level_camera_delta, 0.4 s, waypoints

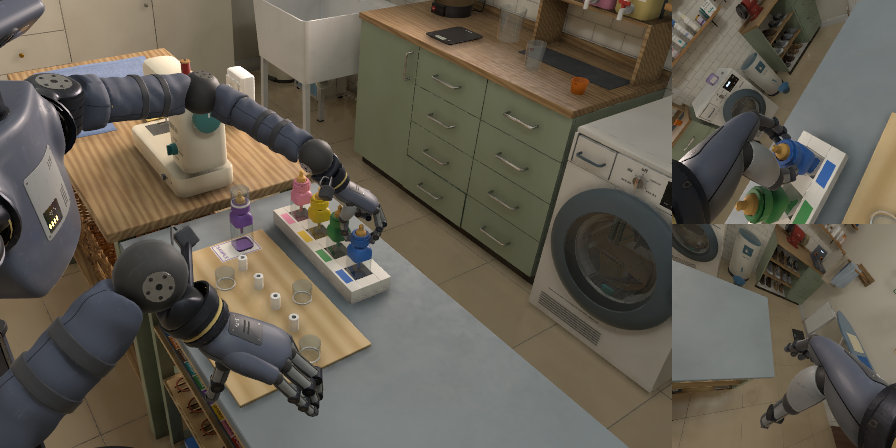R -66 608 515, 0 100 0, 100 0 6, 96, tips 15 -12 123, 21 106 124, 4 106 125, -13 107 122, -28 104 102. L 87 843 1166, 0 100 0, -100 0 -6, 38, tips 15 -20 124, 24 -73 125, 6 -74 125, -10 -42 57, -22 -41 52. Base. Camera 987, 2 57 82, 100 -4 0

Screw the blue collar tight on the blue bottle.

R501500500 L501501500500563500485t500488498i499506499m500507499r500499499l500500499 B500500500
